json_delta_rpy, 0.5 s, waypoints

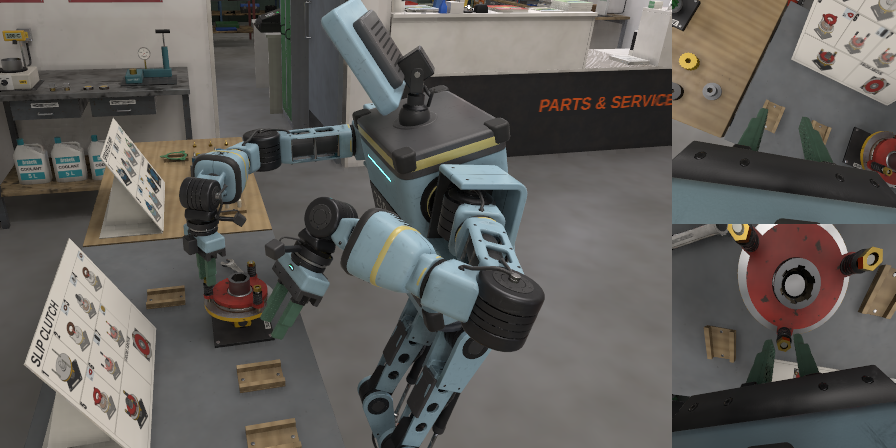R 531 -1 145, 1 0 -100, -41 91 0, 27. L 427 360 254, 51 11 -86, 20 -98 0, 45. Base. Camera 536 1187 855, -23 -87 -44, -97 24 2

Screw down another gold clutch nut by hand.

{"right": {"rotation": {"roll": 0.0, "pitch": 0.0, "yaw": 0.2}, "grip": 0.12}, "left": {"position": {"x": 0.0, "y": 0.1, "z": 0.0}}}
